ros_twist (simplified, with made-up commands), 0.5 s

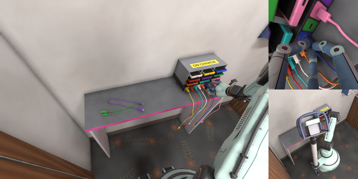R 446 -468 874, 75 -1 -67, -67 -2 -75, 3, tips 0 -16 148, 5 3 145, -6 3 144. Base. Head -15 50. Camera 45 190 1524, 62 -17 -77, -26 -97 0

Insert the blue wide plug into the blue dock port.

twist: {linear: {x: 0.015, y: 0.000, z: 0.000}, angular: {x: 0.00, y: 0.00, z: 0.00}}
gripper: {position: 0.005}
thumb: {thumb_x: 0.000, thumb_y: 0.000, thumb_z: 0.000}
index: {index_x: 0.003, index_y: 0.002, index_z: 0.001}
middle: {middle_x: 0.000, middle_y: 0.000, middle_z: 0.000}
cmd_vel: {linear: {x: 0.000, y: 0.000}, angular: {z: 0.000}}
head: {pan: 0.00, tilt: 0.00}
